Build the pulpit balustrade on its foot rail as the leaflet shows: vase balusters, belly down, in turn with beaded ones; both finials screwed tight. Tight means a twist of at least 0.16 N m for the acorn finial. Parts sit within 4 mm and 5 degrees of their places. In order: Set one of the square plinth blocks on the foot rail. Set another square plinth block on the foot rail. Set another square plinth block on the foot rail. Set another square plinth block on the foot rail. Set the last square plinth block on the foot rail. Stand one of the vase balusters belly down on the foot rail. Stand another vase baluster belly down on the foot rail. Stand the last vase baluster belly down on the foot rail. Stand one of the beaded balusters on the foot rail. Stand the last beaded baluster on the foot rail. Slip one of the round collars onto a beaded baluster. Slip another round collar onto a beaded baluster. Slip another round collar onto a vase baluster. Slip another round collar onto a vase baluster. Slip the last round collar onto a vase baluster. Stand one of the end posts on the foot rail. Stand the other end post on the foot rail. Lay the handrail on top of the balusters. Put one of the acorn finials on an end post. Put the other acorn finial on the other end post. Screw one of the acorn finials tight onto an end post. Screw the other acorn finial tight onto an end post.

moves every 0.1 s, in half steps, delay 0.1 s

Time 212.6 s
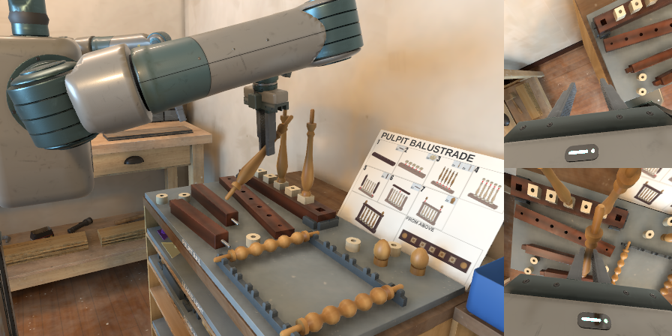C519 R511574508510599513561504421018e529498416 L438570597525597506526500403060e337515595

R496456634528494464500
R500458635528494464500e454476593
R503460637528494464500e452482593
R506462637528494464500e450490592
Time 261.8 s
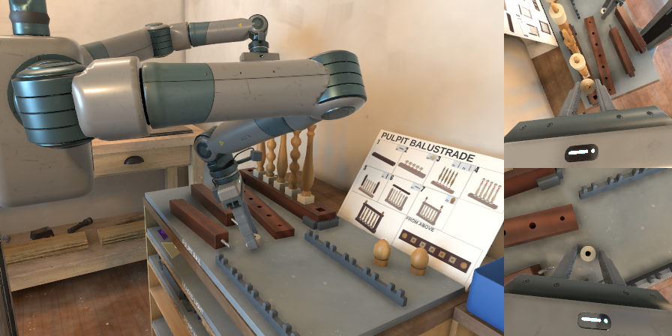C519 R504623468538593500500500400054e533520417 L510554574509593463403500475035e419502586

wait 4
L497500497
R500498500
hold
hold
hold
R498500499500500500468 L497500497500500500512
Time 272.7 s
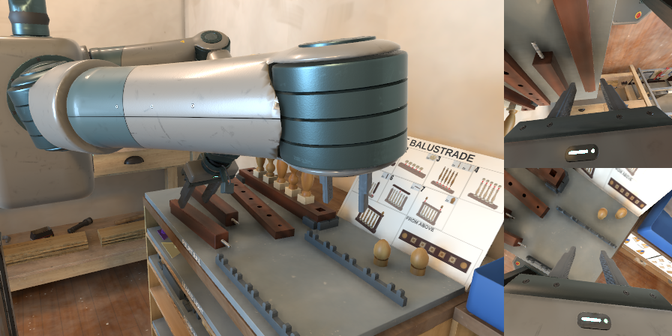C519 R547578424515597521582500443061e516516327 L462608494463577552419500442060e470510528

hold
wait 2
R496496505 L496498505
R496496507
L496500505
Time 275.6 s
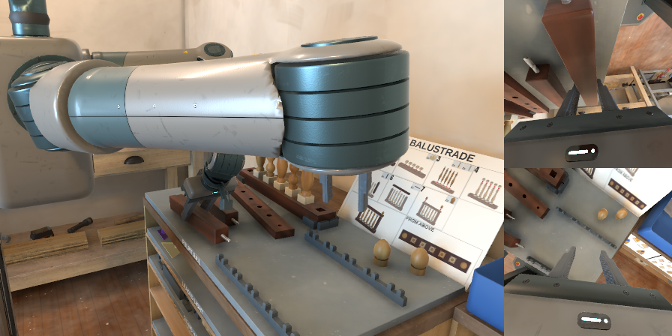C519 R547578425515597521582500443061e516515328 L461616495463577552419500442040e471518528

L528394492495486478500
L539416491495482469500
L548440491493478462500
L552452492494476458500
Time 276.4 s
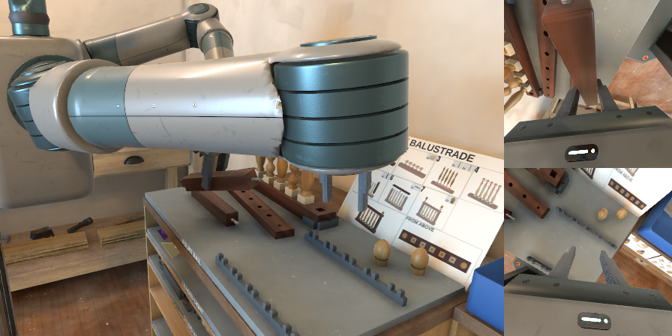C519 R547578425515597521582500443061e516515328 L476592492486590541439525425040e463492535

L555456492491476458500
L556458493494476458500
L558460494494478458500
L562462495494478458500
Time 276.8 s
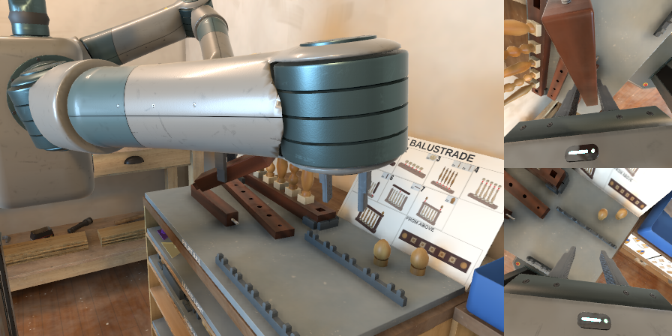C519 R547578425515597521582500443061e516515328 L487586491503593537458534416040e459485537

L565464498491478458500e484472500
L568468501491476458500
L573470504493478457500
L574472506494478458500
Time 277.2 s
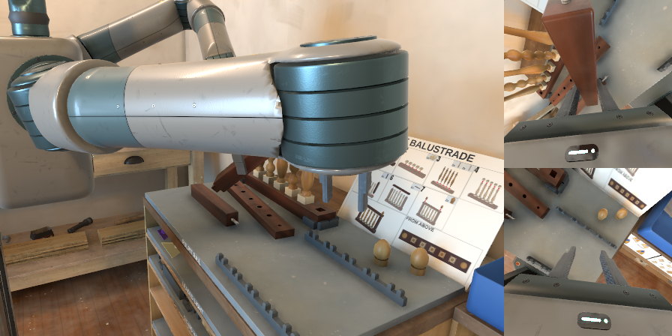C519 R547578425515597521582500443061e516515328 L498580490521591534479539410040e456480537

L579474510494478458500
L582478510494476458500
L585480512494476458500
L586482513493478457500
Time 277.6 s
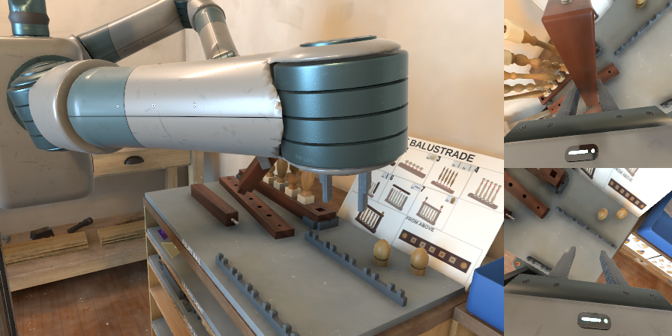C519 R547578425515597521582500443061e516515328 L513577492539585536502538407040e456479537

L586482516493478457500e513516490
L586482516493478457500e517520486
L585482515494478458500e521524481
L585482515494478458500e524532478
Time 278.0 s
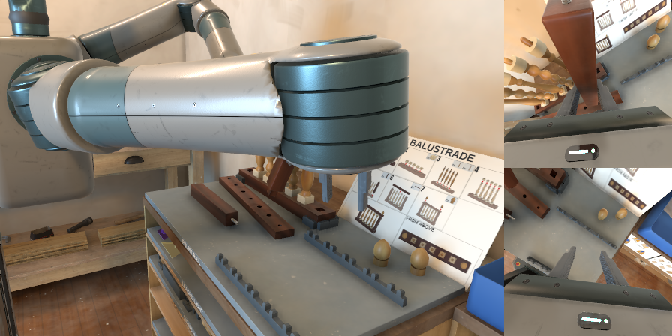C519 R547578425515597521582500443061e516515328 L528574495554575539524531408040e458482535

L585484515494478458500e527536475
L583488516494478458500e528542477
L572506514494480464500e532552475
L558524513495484469500e532560478
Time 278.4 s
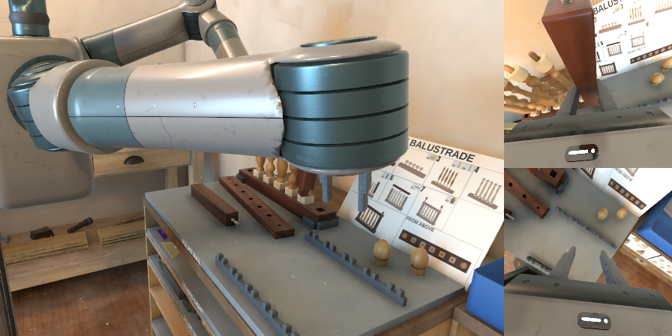C519 R547578425515597521582500443061e516515328 L544572498565562544542519411040e462487532

L538542509497488479500e530562481
L519548506e523552486
L504536501500498494500
L497516500
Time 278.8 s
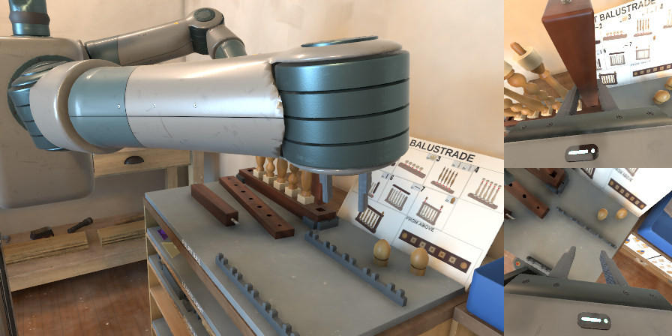C519 R547578425515597521582500443061e516515328 L551579499568555548550513414040e466496529

hold
hold
hold
hold
L497502503
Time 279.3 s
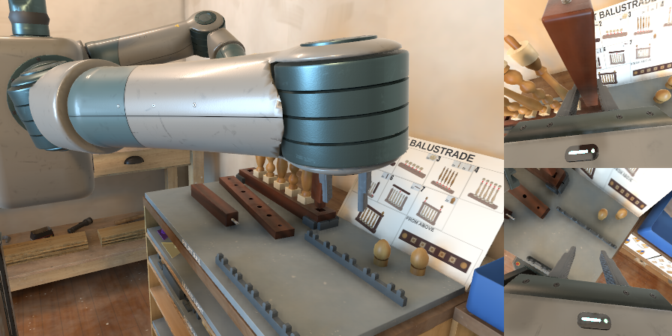C519 R547578425515597521582500443061e516515328 L551581499569555548550512414040e467498529

L499508504
L498510506
L497508503
L495504496
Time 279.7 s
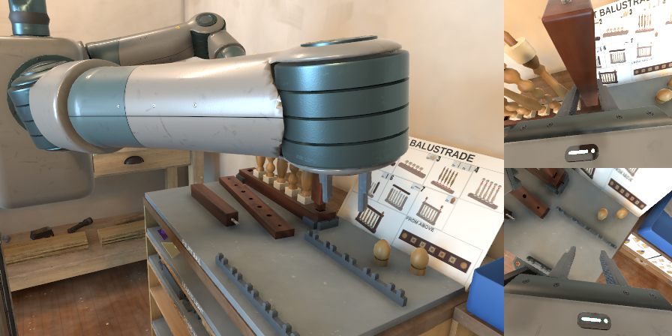C519 R547578425515597521582500443061e516515328 L551582500569555548550512414040e467499529

L495502493
L496500499494500500500
L499500510487500502500
L500500518480500504500
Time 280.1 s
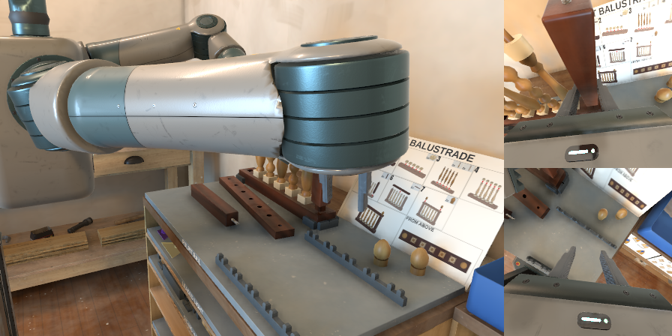C519 R547578425515597521582500443061e516515328 L551583499569555547550511414040e468500529

L500502521479500506500
L502504523480500504500
L501504520485500505500
L500502516489500504500
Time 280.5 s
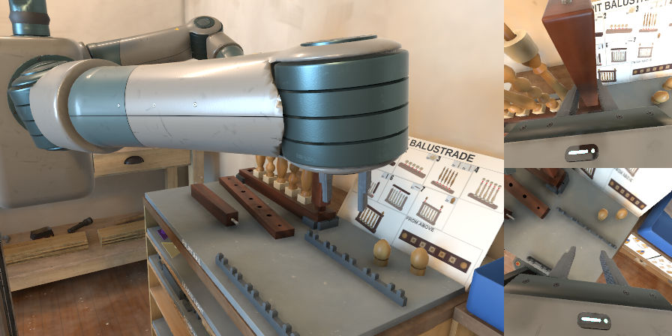C519 R547578425515597521582500443061e516515328 L552584503567562540550502413040e465501537

hold
hold
hold
hold
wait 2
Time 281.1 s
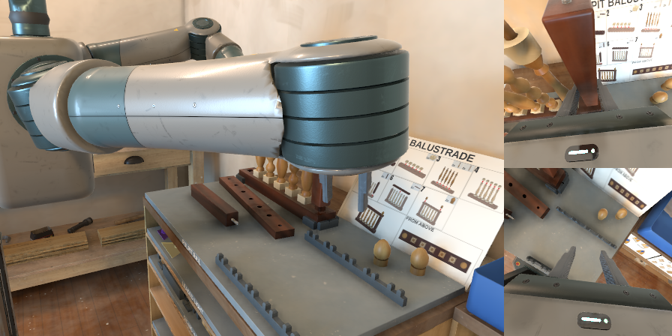C519 R547578425515597521582500443061e516515328 L552585504566565538550499413040e463501540

L496496502503500500500
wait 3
L496506502
L496514502e507510492
L496522502e509516489
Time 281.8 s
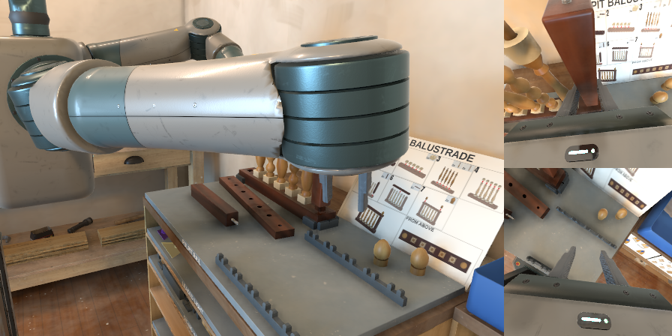C519 R547578425515597521582500443061e516515328 L552585504566565538550500413040e463501540

L496522502e508514491
hold
L495506503
hold
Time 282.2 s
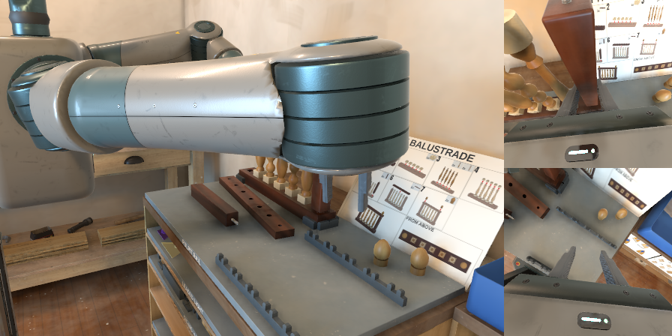C519 R547578425515597521582500443061e516515328 L552589504567564538550500413040e464503539

hold
hold
L496502502500500500511
hold
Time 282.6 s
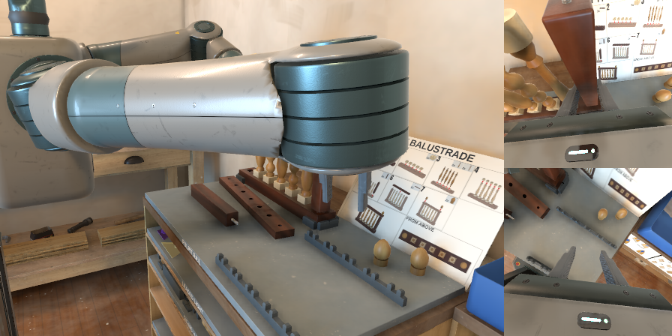C519 R547578425515597521582500443061e516515328 L552589504567564538550500413042e464504540

hold
L497498500
L494496498
L475488489
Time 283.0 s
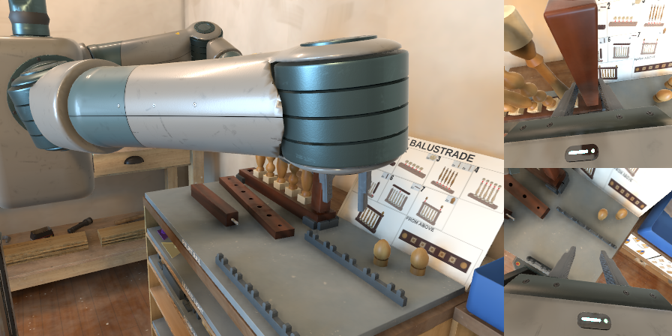C519 R547578425515597521582500443061e516515328 L552589505567564538550500413051e464504540

L451476477502500501500
L420468468502504507500e490460497
L395466465504510517507e482446503
L384480482509522532500e470440519
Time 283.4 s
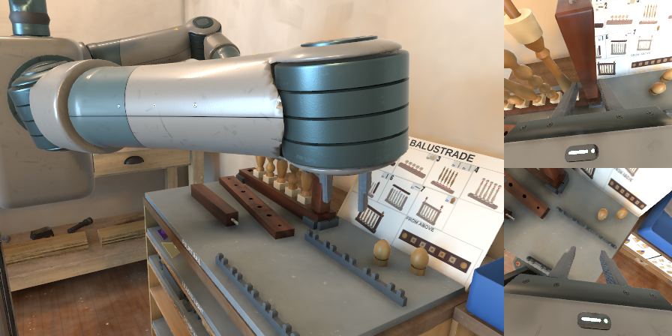C519 R547578425515597521582500443061e516515328 L543586500566565537548501412051e463501540

L384498503515534547500e463442531
L393516526517542560500e456448542
L398526539518548565500e458458543
L401530541518548568500
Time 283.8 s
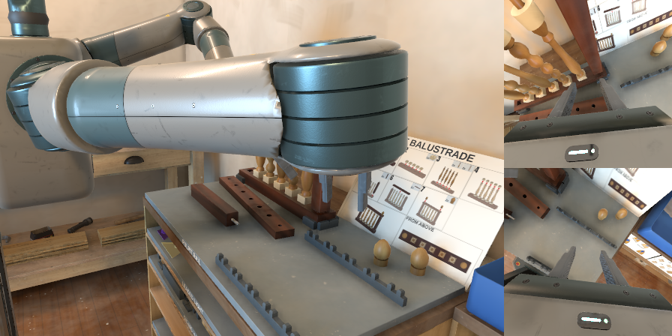C519 R547578425515597521582500443061e516515328 L524586501553579532527520406058e457490544

L401528544517550570500
L400528543518550571500
L400524546519550569500
L400524549519550569500
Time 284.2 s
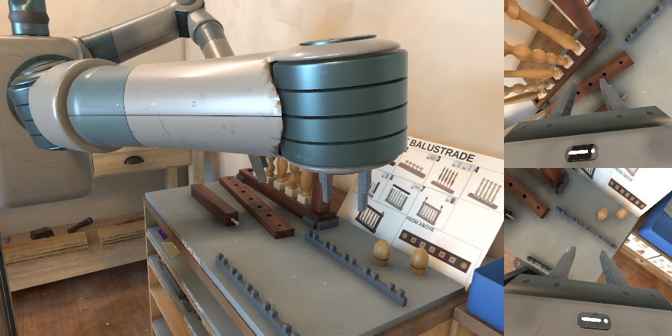C519 R547578425515597521582500443061e516515328 L508591508527592529487533406058e451485550

L399522550519548569500
L400522551519548569500
L400520551519548569500
L402518553519550569500
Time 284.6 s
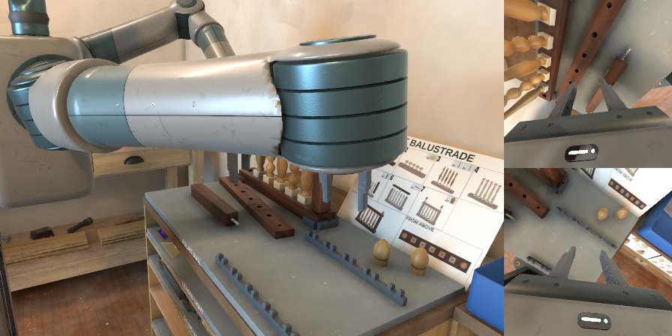C519 R547578425515597521582500443061e516515328 L491595516498593536448529420058e451486551

L405518553521548568500e527528478
L410528549519546564500e533536471
L422540544517540557500
L444550531511528539500
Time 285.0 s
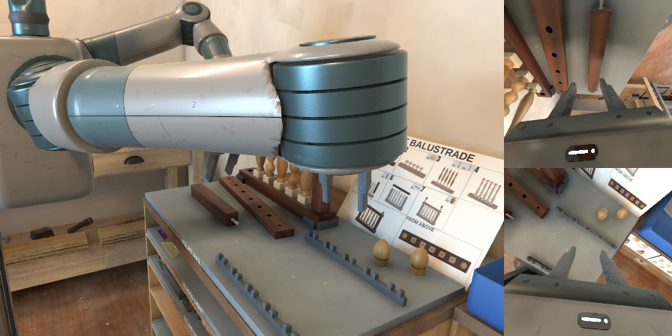C519 R547578425515597521582500443061e516515328 L475599524475583549419510442058e455491549

L466552518506516524500
L484536510
L492518503502502504500
hold
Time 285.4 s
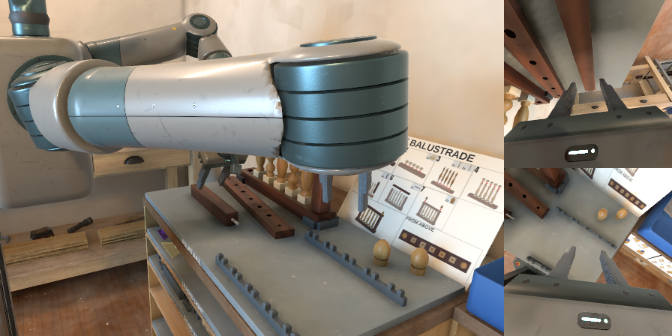C519 R547578425515597521582500443061e516515328 L470607528468577555413500450058e459499546

hold
hold
hold
hold
L497516503e501530514
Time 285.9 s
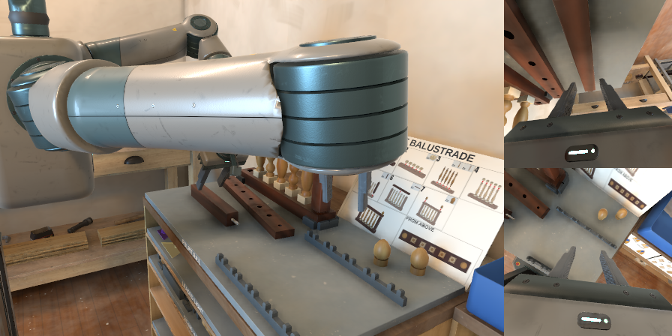C519 R547578425515597521582500443061e516515328 L469608528468577556413500450058e460500546

L496534505e503556521
L495552503e506566521
L496556505
L497554500
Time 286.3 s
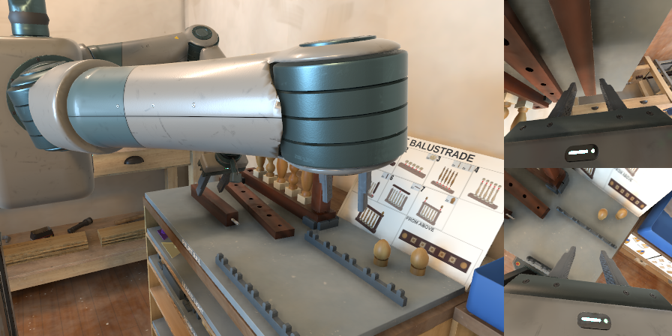C519 R547578425515597521582500443061e516515328 L469614528468577555413500450058e460506548

L497546500
L497530500
hold
hold
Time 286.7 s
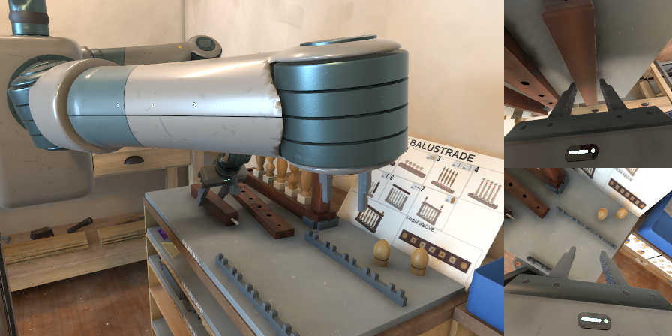C519 R547578425515597521582500443061e516515328 L469621528468576556413500450058e462514548

L497500500498500499468
hold
hold
hold
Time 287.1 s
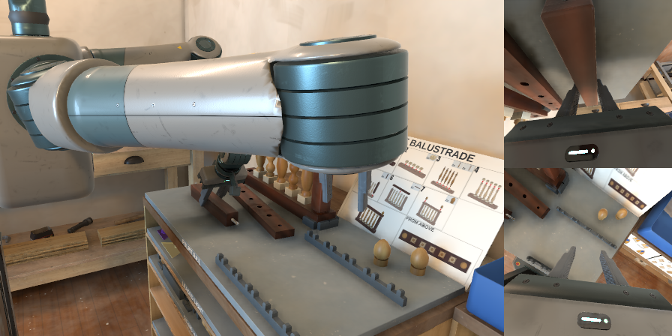C519 R547578425515597521582500443061e516515328 L469621528468577556413500450040e462514548

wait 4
L498500499
hold
hold
L498474499
L500446500
L502408507495500496500
L503390515491500492500
L509392532481502486500
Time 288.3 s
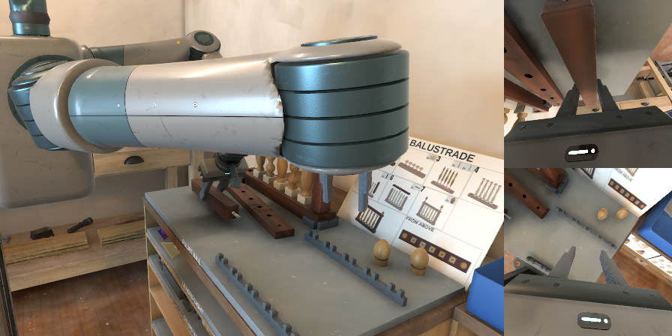C519 R547578425515597521582500443061e516515328 L470614528468577555413500450040e460508550

L515410547472502481500e403428594
L521432558466502478500e387446606
L524446561461502477500e379468607
L526452559460502476500e374484603
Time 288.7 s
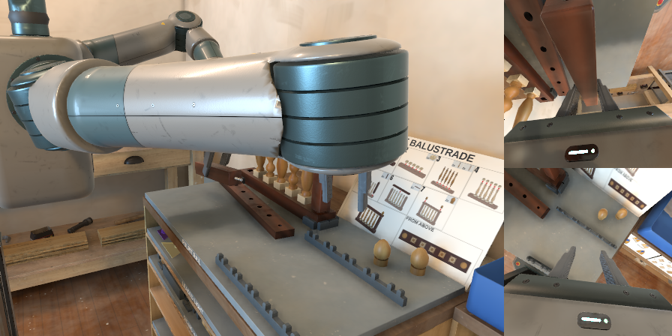C519 R547578425515597521582500443061e516515328 L472598535478587543413502451040e444495564

L526452559461502475500
L526452559463502473500
L526452559461502475500
L526456559461504475500
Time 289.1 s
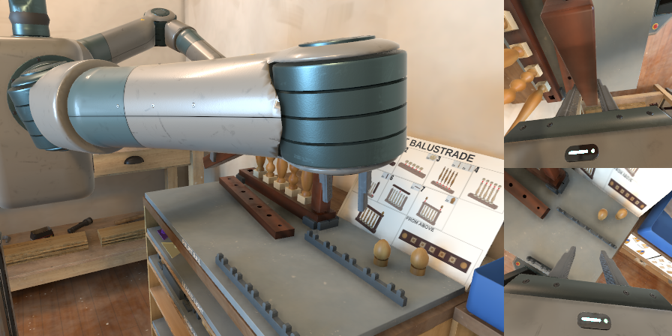C519 R547578425515597521582500443061e516516328 L477590545492597521412503452040e421493581

L524458561461502475500
L524460561461502475500
L526462559461502475500
L526466559461502475500
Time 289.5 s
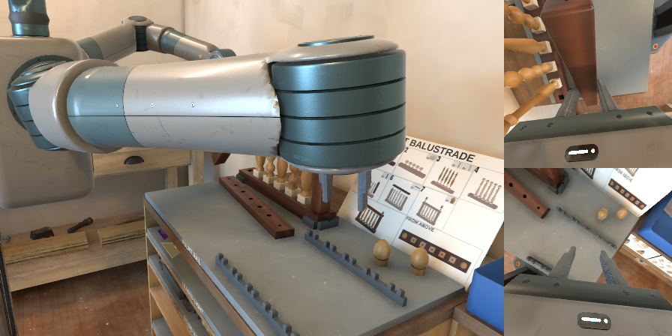C519 R547578425515597521582500443061e516516328 L482583555507600498412505452040e401499593

L526468559461502475500
L526472559461502475500e441550523
L526474559463502473500e453548518
L526476559463502473500e464550514
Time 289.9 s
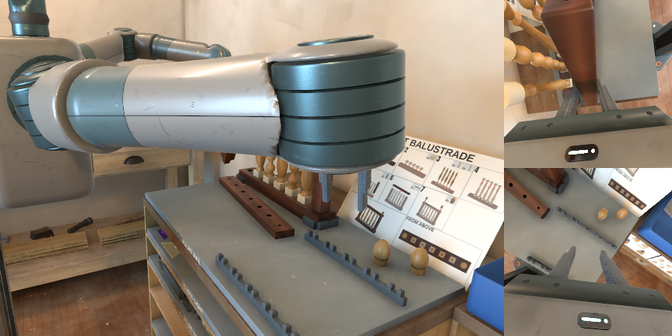C519 R547578425515597521582500443061e516516328 L486578566522594474412507452040e388508598

L526478559463502473500e475552510
Re502494504 L524478561461502475500e488554508
L524478561461502475500e503554505
L523480559461502475500e509554502
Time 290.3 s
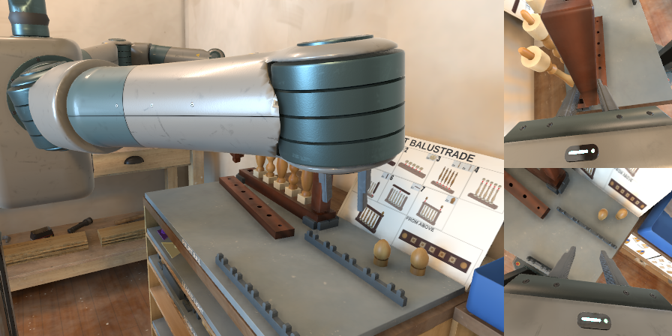C519 R547578425515597521582500443061e516516328 L491575576535581453413510452040e382516600

L523484556461502475500e524552500
L519504551467502477500e530556499
L516522543472502481500
L511542528482500487500
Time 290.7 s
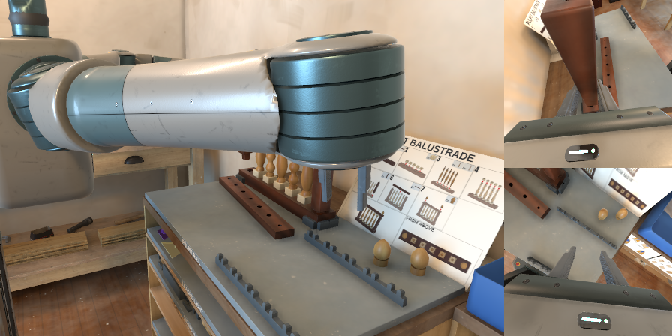C519 R547578425515597521582500443061e516515328 L495573585544564438414511451040e384526600

L504546514490500494500
L500532503
hold
hold
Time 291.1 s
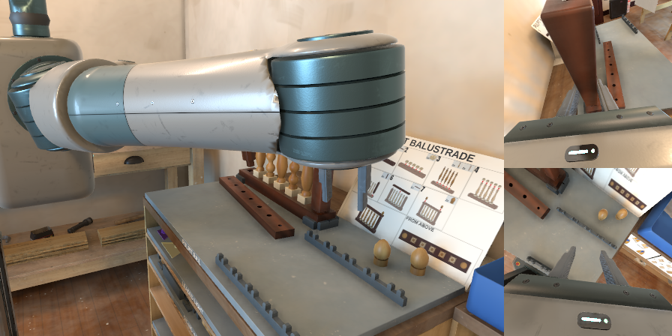C519 R547578425515597521582500443061e516515328 L497580591548554431414512450040e388533600

hold
hold
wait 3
L498494496
hold
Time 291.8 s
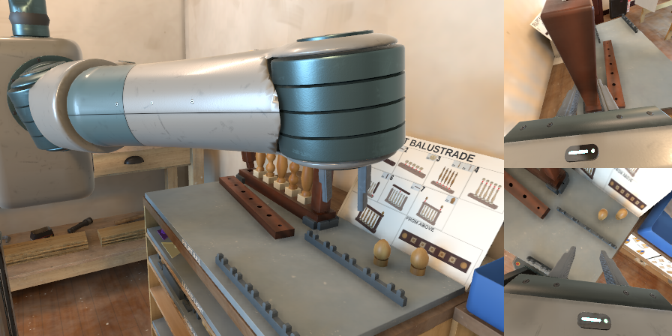C519 R547578425515597521582500443061e516515328 L497581591548554431414512450040e388533600

hold
hold
L498502496
L501506493
L501510493
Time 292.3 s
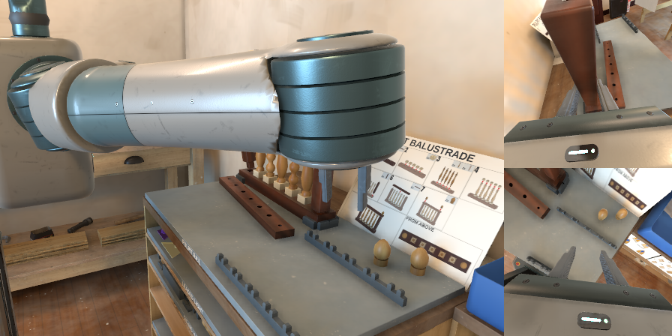C519 R547578425515597521582500443061e516515328 L497581590548554431414512450040e388533600

L500508494
L494506498
L492502501
L497500500500500506500
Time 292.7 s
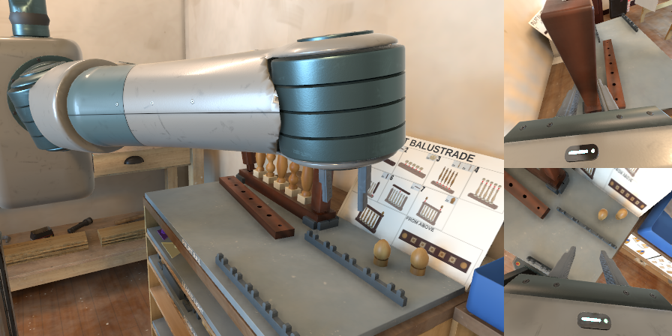C519 R547578425515597521582500443061e516515328 L497583589548554431414512450040e388534600

L507500495504500511500
L517500493506500518500
L521502491507500519500
L521506491506500518500
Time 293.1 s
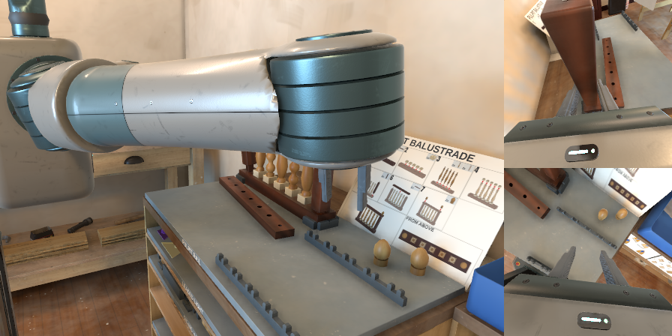C519 R547578425515597521582500443061e516515328 L498583589544558432413507450040e391533599

L519508493505498515500
L512504495504498511500
hold
L498494499
